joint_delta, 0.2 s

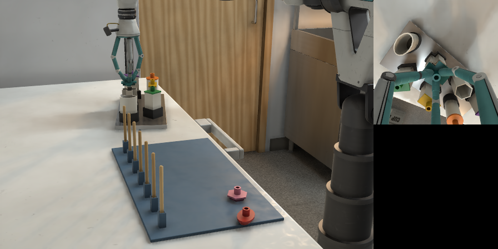R joints 83 76 -84 70 -92 88 -89, 509 -578 999, 0 0 -100, -12 -99 0, 11, tips 0 -11 199, 11 6 200, -10 6 199. Torso joints 429. Base. Camera 903 1022 1425, -33 -88 -34, -94 35 0

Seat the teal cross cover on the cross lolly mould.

R497502499507495493513489t500506498i489494496m510496496 B500500500
